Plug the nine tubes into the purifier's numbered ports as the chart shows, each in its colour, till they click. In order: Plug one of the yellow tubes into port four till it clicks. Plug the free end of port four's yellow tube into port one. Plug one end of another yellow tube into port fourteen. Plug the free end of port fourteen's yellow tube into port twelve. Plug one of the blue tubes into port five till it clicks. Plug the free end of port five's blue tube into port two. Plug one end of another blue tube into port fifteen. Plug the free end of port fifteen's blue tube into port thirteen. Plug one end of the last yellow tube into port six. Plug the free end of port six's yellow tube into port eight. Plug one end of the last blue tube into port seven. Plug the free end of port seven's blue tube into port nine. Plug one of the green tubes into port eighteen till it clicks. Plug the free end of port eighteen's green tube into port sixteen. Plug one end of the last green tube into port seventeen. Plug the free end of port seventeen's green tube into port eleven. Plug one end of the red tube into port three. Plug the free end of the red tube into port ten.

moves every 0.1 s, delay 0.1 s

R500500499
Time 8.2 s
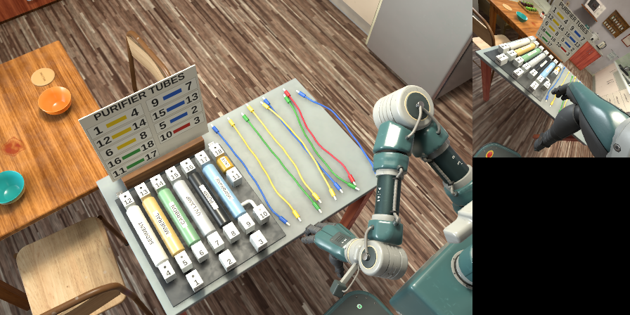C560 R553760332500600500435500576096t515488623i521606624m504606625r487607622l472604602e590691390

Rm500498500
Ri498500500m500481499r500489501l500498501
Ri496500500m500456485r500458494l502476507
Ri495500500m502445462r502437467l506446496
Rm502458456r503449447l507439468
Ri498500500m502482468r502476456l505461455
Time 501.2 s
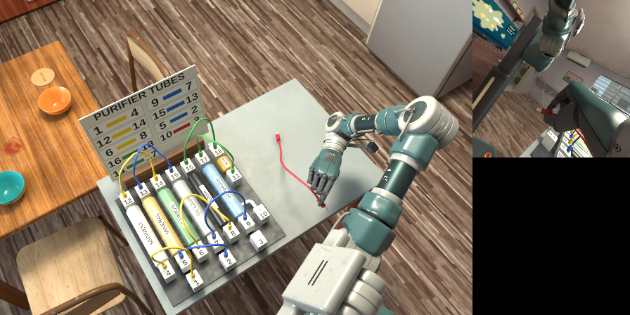C560 R556777376470572438473431433000t515536624i516558626m507545563r490542556l478541551e607698385

R474492488513504514500
R475494488514504514500
R476496488515504513500
R477498489516504512500
R478500489516504511500
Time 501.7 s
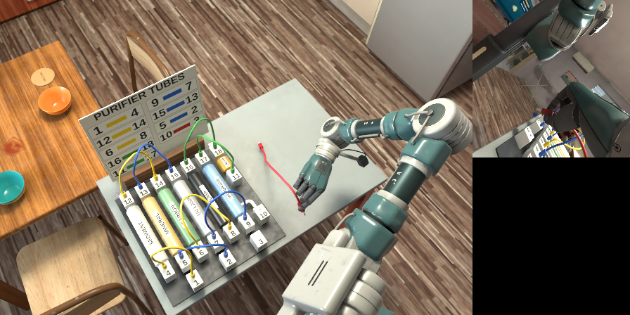C560 R542775372449576459482444419000t516536624i516558626m507545563r490542556l478541551e611692379

R479502489516503511500
R479504489517503511500
R480505489517502510500
R480507489517502509500
R481510489518502509500
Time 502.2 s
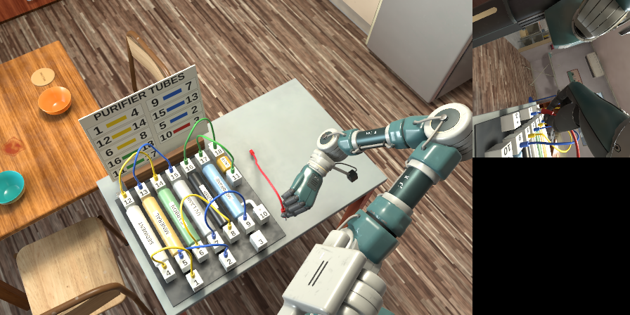C560 R532777368435574481486464408000t516536624i516558626m507545563r490542556l478541551e614691375

R481513488518501508500
R481517488518501508500
R481521489518501507500
R481528489518501507500
R481533490517500506500
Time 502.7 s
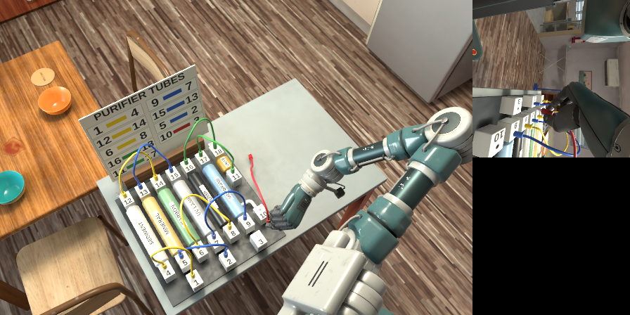C560 R521787363424565507487496401000t516536624i516558626m507545563r490542556l478541551e616697377

R484533493511500503500
R488528496505500501500
R494518498
hold
R500500499
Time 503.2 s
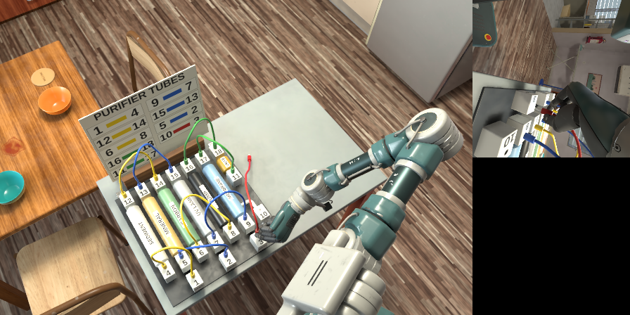C560 R516798362422561514487505401000t516536624i516558626m507545563r490542556l478541551e612708385

hold
hold
hold
hold
Rt502525490i505473487
R500500500
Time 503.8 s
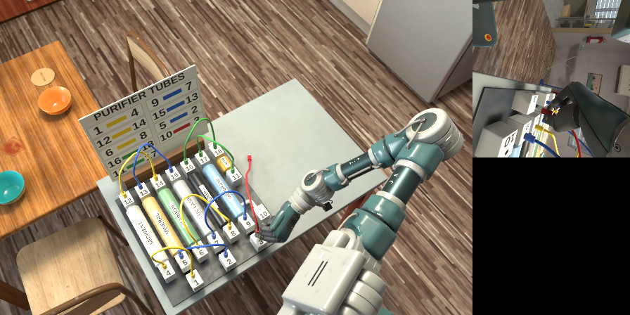C560 R516798362422562514487505401000t516536624i516558626m507545563r490542556l478541551e612708385

hold
hold
hold
hold
R500503498500500502500
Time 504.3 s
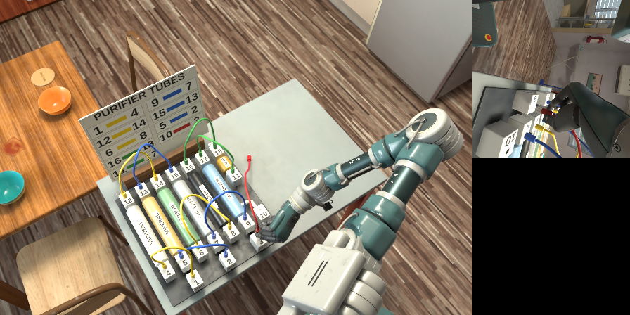C560 R516798362422562514487505401001t516536625i516557626m507545563r490542556l478541551e612708385

R500507497501500503500
R500508498
R500507499500500501500
R500507499
R500508499
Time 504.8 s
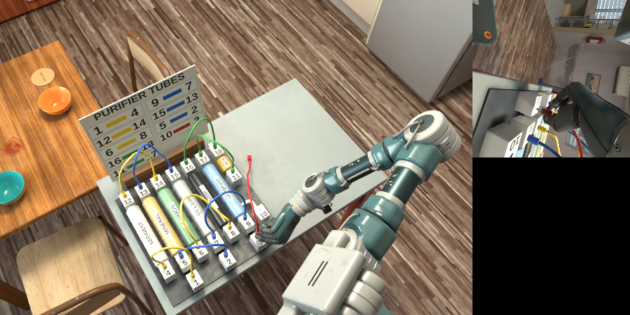C560 R516801362420559514487505401001t516536625i516557626m507545563r490542556l478541551e612711386

hold
hold
R499502500
Rt505526489
hold
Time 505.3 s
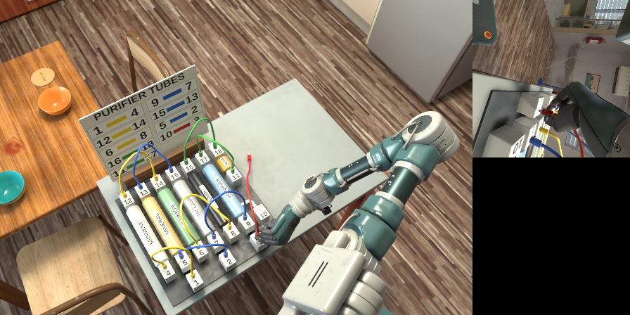C560 R516802361420559514487505401000t514536624i516557626m507545563r490542556l478541551e612712386

hold
hold
hold
R500504502499500500500t508537481i508463478
R500507503498500500500t509542476i510458472
R500509504497500500500t508543475i510458471
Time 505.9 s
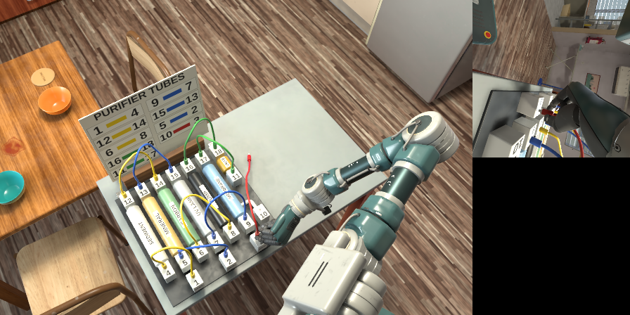C560 R516803362420559513487504401000t515536624i516557626m507545563r490542556l478541551e611713386

R500509504497501500500
R501511504497501500500i511456471
R500512505t510539477i511455470
R500513506498500499500t509540476i510455472
R500514506498501499500
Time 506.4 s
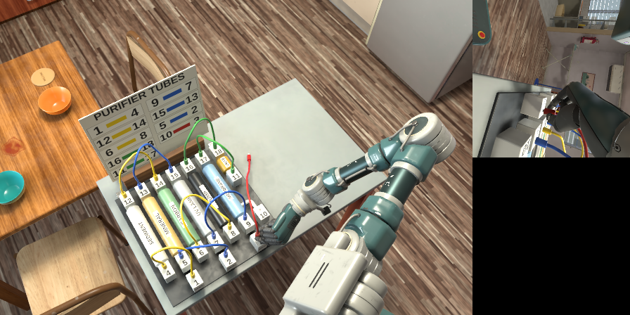C560 R516805362419558510487498401000t510541622i515561626m507545563r490542556l478541551e610715387

hold
R499510504
R499508503501500498500t515535479i511451471
hold
hold
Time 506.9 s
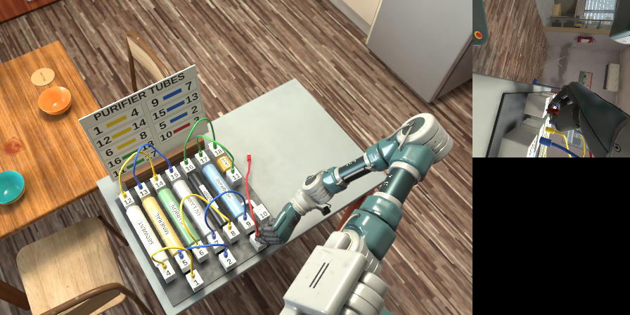C560 R517806363419558507487495401000t505545621i515564626m507545563r490542556l478541551e610716388

R497505498t512527486i508460481
R496503494t504510496i502485496
R496502494t500500499i500501500
R496502496t500501499i499504500
R496501497t501501499i499505500
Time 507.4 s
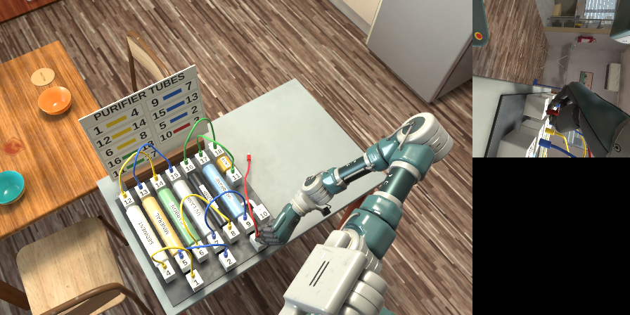C560 R516807362419559509486496401000t503540621i515563626m507545563r490542556l478541551e610716388

R497499497t502501500
R498499497t503495501i500506500m500500502r500499501l500499501
R498497497t507490502i500503499m500501504r500497503l501498503
R499493498t510488502i500499499m500499505r500498506l500498505
R500487499t510491502m500498507l500499503
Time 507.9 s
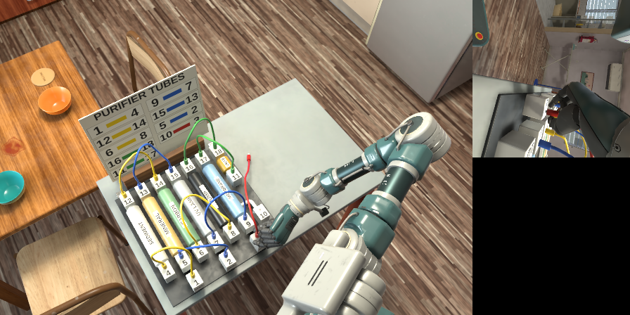C560 R515806362420559508487496401010t508532623i515569626m507546566r490540558l479540553e610716388

R501484500t505497501i500497500m500498506r500500503l500500502
R500484499m500500505r500500502l501500502
R500490499t499502500m500500502r500500502
Rm500500502r500500502
R499499499r500500502l500500502
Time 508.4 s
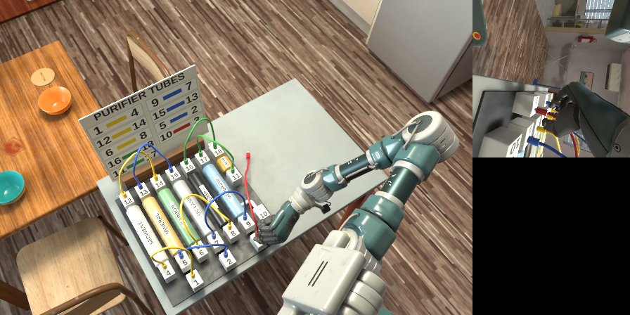C560 R515800362420559509487497401012t515527624i515567626m507543573r490540563l479539557e612712386

Rt500502500i500496500r500500502l500500502
Rt500504500i500494500l500500502
R500500499i501494500
Rt500504500i501494500
Rt500504500i501494500
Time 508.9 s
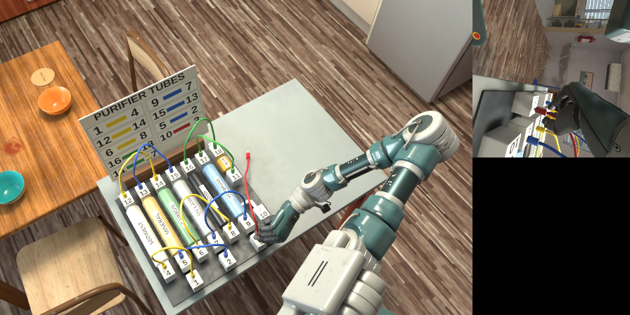C560 R515800362420559509487496401005t515531624i515561626m507543574r490540566l479539559e612712386

Rt500504500i500494500
Rt500504500i500494500
Rt501507498i501492497
Rt503519493i504480491m500500497r500501498l500500498
Rt504533485i507467482r500500497l501500497
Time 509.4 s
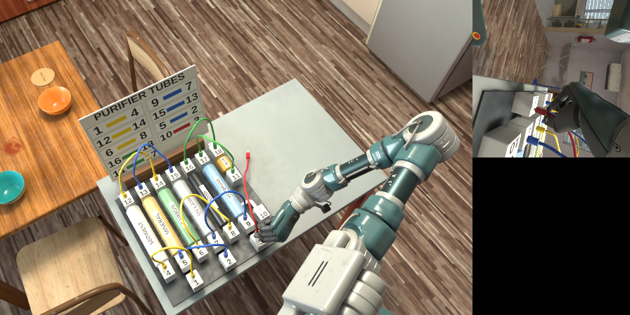C560 R515800362420559509487496401000t515535624i516555626m507543574r490540566l479539559e612712386

Rt504533485i506466482m500500497
Rt504533484i505465481m500500497r500500497l501501497
Rt504530486i506468483m500500497r500500497
Rt504526489i506472486m500500497l500500498
Rt503521492i504477490m500500497r500501498l500501498
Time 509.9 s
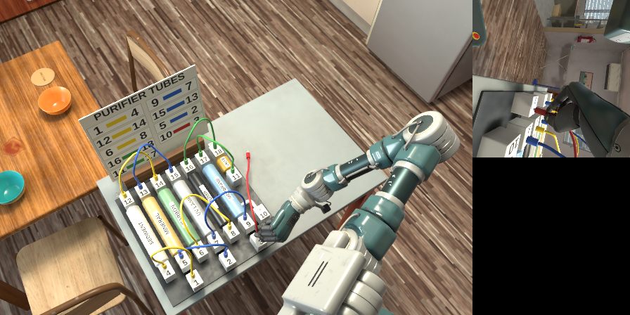C560 R515799362419559508487496401000t514537624i516553626m507543569r490540561l479540555e612712386

Rt502516495i503483493m500501499
Rt502510497i502488496r499501500l500500501
Rt502508498i502490497m500500502r499500502
Rm500500503l500499502
Rr500500502
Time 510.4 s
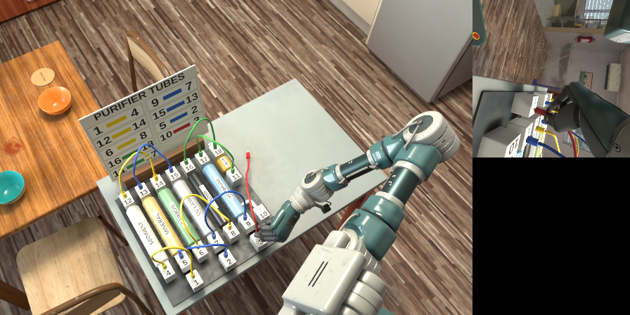C560 R515799362420559508487496401000t514536625i516554626m507544568r490541561l479540555e612712386

hold
hold
R500504500
R501507499501500500500
R501510499501500501500t502511497i502488496l501500501
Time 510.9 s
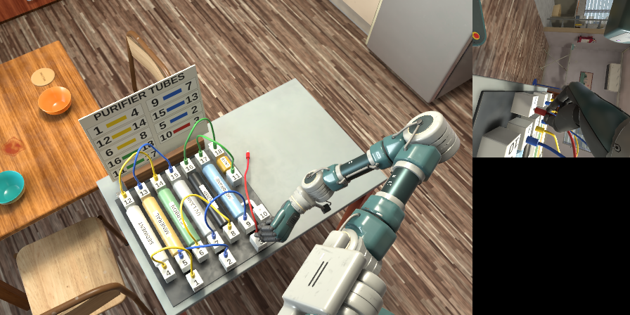C560 R515800361419558508487496401000t514535625i517554626m507544570r490541562l478540556e612712386

R501512499
R501512500501501500500t506513497i502486495
R501512500502501499500t508514496i502484494
Rt510515496i502483494r500500499l500500499
Rt512516496i503482493m500500499
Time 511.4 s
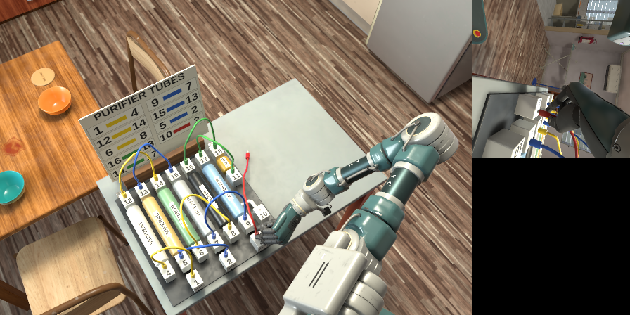C560 R516802361418556510487498401000t503536623i516554626m507544570r490541562l479540557e612714386

Rt513517496i503481493
Rt514518495i504480492
Rt513519494i502479491
Rt514515497i498486494
Rt515509499i501491497
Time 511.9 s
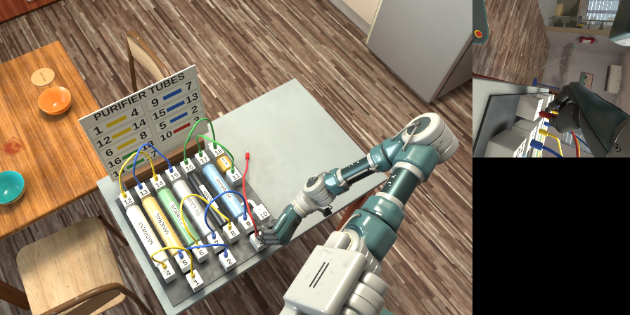C560 R516803361418557510487498401000t500536623i518552626m507544569r490541562l479540556e612714386

hold
Ri501491497m500500501r500500501l500500501
hold
hold
R496504503t515509500i501493498m500500501r500500501
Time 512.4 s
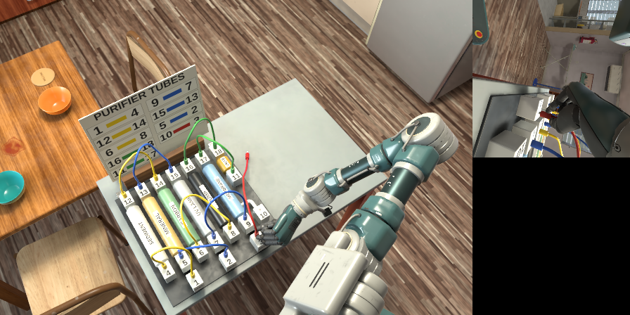C560 R516803361418557510487498401000t500535623i517552626m507544570r490541563l478540557e612714386

R495503503t513503501i499501500m500499502r500500502l501500501
R495502503t512496501i497513501m499499504l500500502
Rt512493501i497516500r500500502
R496502502500500500500t514494501i498516499r500500502l500500502
hold
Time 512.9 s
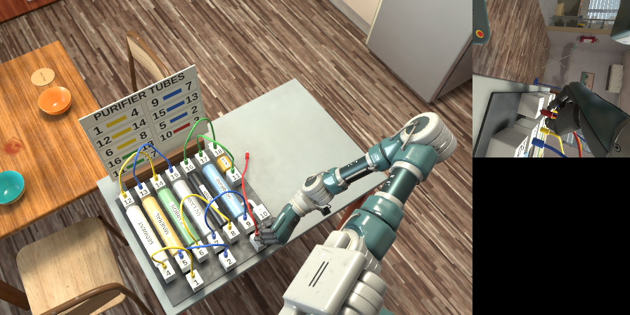C560 R515803362419557510487498401010t513529624i515565627m506543574r490541565l478540559e611714387

R499498498t502499500i500502498
R499498498i500497500
R499496499
R500494499
R500492499
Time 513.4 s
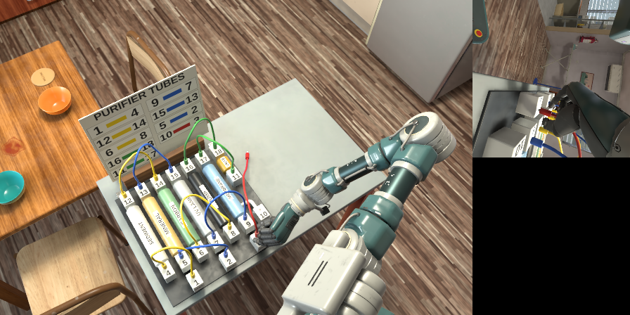C560 R515802362418557510487498401012t515528624i515566626m506543574r490541566l478540559e611713386

R500492499
R500494499
hold
hold
Rt500502500i500496499
Rt500504500i501494500
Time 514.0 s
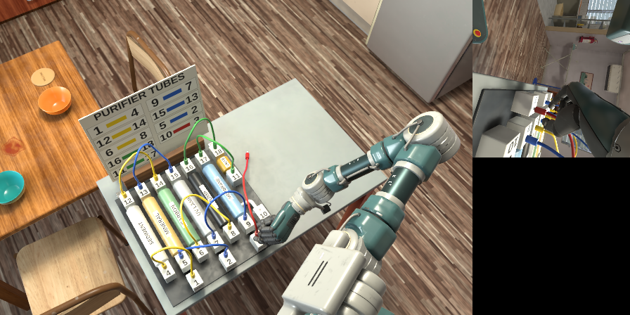C560 R515799362418557510487498401011t515528624i515565626m506543574r490541566l478540559e612712385

hold
Rt500504500i501495500
Rt499503500i500494500
Rt500503500i500494500
Rt500504500i500494500
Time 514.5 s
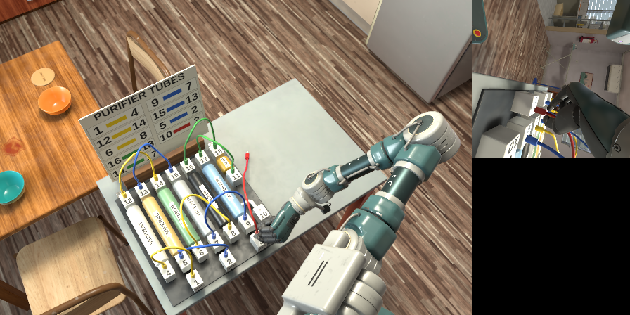C560 R515800362418557510487498401002t515533624i516557626m506543574r490541566l478540559e612712385

Rt500504500i501495499
Rt501507498i502491497
Rt502519493i504479491m501500497r500500497l501500498
Rt502516494i503482493
Rt501509497i502489496m500500497r500500497l501500497
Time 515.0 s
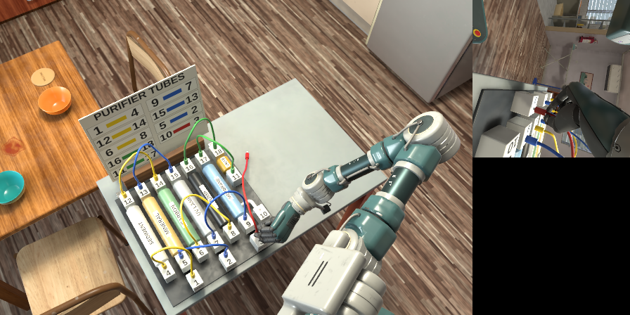C560 R515799361418557510487498401000t515536624i516554626m506543572r490541564l479540558e612712385

Ri502489496m500500497r500500497
Rt501511497i502488496l500500498
Rt501507498i502491497
Rm500501500r500501500
Rm500500501r500500501l500500501
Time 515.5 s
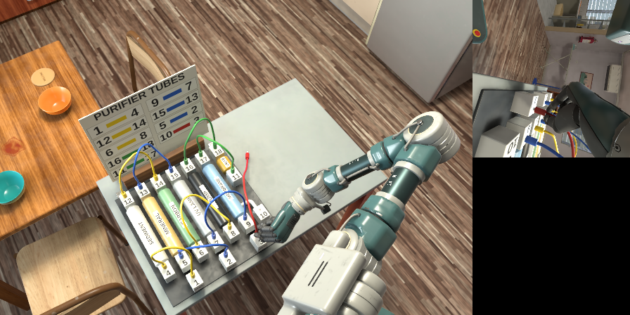C560 R515799361418557510487498401000t515535624i517553626m506543569r490541561l479540555e612712385

R500503500i501491497
R501506500501500500500m500500501
R502509500501500501500m500500501r500500501
R502511500501501501500
R502512500501501501500t503509498
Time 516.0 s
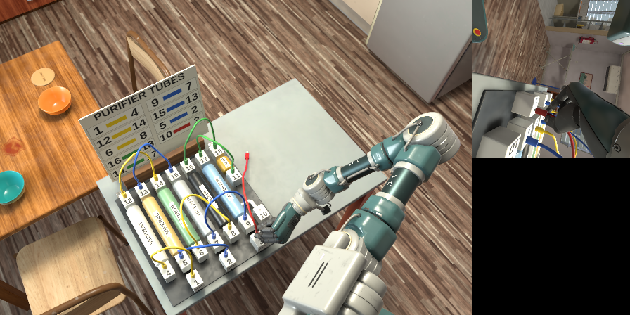C560 R516801361417555510487499401000t509535624i516555626m506543570r490541563l479540556e612713386

R502512500t506510498i502488496
R501511501501500500500t509511498i502487496r500500499
Rt511513498i502486495m500500499
Rt513514497i503484494
R499506501t513516497i503483494l500500499
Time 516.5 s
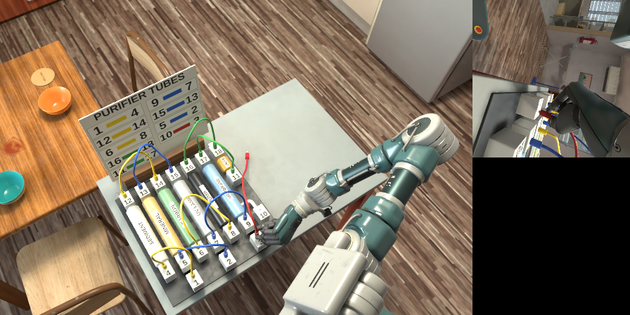C560 R516803361416554511487499401000t502535623i516554626m506543570r490541562l479540556e612714386

Rt513517496i503482493
Rt513518495i503480492m500500499r500500499
Rt514519495i504479492
Rt514520494i504478491
Rt514521494i503477490
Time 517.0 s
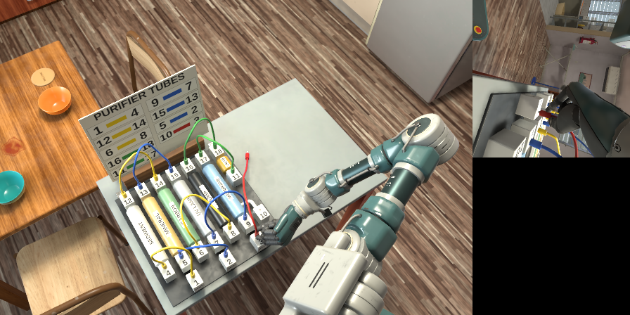C560 R516803361416554510487499401000t502536623i516553626m506543569r490541561l478540556e612714386

hold
Rt515523493i505475489m500501499r499501499l501501499
Rt515524492i505475488
Rr500501499
R497504502t514517495i503483493m500500501r500500501l500500501
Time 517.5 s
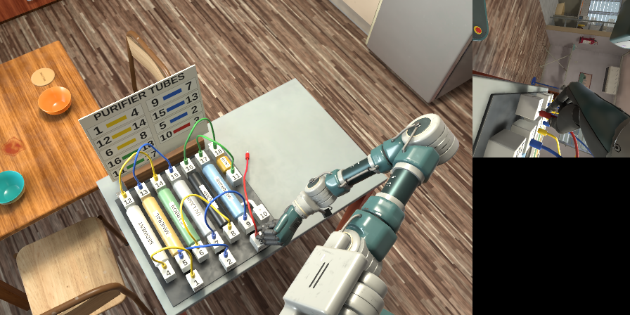C560 R516803361416554510487499401000t502536623i516553626m506544568r490541560l479541555e612714386

R496503503t513503500i500500498m500499504r500500502
R496502503t512493501i499511499m500500505r500501503l500500503
Rt512492502i498513499m500500505r500500503l500500502
R497501500t513492501i499512499m500500502
Rt504496501i499506500m500500501l500500501
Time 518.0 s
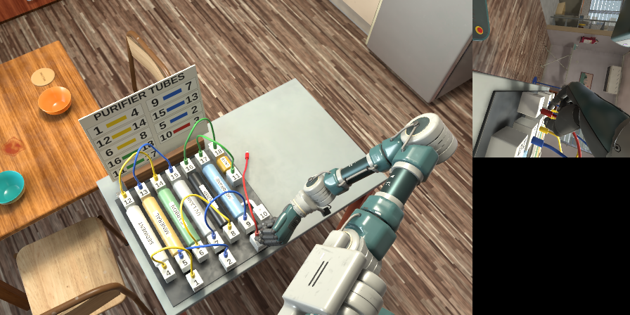C560 R515803362417555511487499401011t515528624i515565625m506544574r490541564l478540557e612715386

R499498498t501499500i500501500r500499501
R499498498t498501500
R499496499r500499501l500499501
R500494499i500499500r500500501
R500492499r500500501
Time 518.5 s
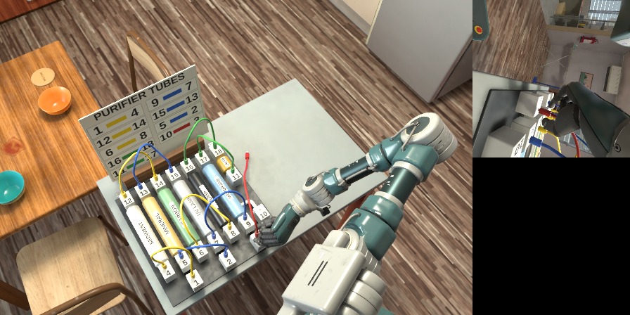C560 R515802362417555511487499401013t515528624i515567625m507544574r490540565l478540559e612714386

R500492499l501499501
hold
hold
hold
Rt500505500i500497500
hold
